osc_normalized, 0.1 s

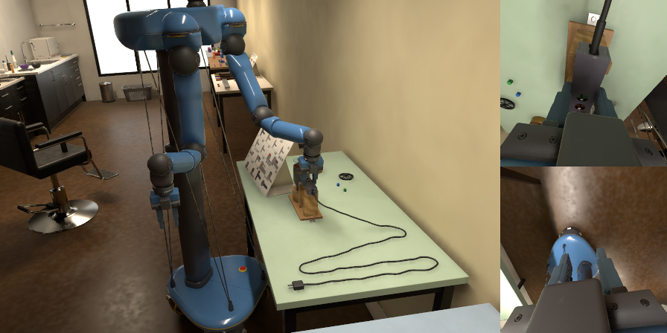R 132 -521 189, 0 0 -100, -82 -58 0, 40. L 500 -6 160, -13 22 -97, -86 -50 0, 37. Base. Camera 857 -1460 886, -36 84 -40, 93 38 -5

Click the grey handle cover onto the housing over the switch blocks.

[0.000, 0.000, 0.000, 0.000, 0.000, 0.000, 0.15, 0.001, -0.001, -0.006, 0.007, 0.009, -0.001, -0.03, 0.000, 0.000, 0.000]
